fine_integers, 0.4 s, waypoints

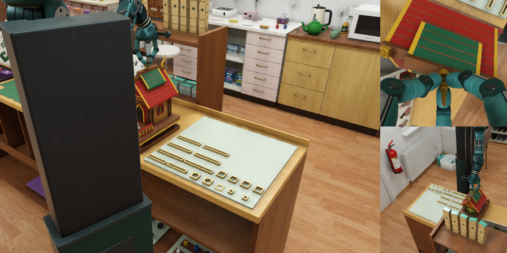R 435 -467 1185, 1 1 -100, -13 99 1, 7, tips 0 -12 151, 10 6 152, -10 6 151. Base. Camera -718 183 1627, 69 -53 -50, -60 -80 2
43489,-46683,118498,-2066,31239,222,703,0,-1182,15110,1045,604,15158,-1000,577,15129,0,0,0

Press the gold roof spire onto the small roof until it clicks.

43446,-46643,118550,-2063,31221,191,0,0,-80,14509,-454,-196,14257,400,-222,14229,0,0,-3
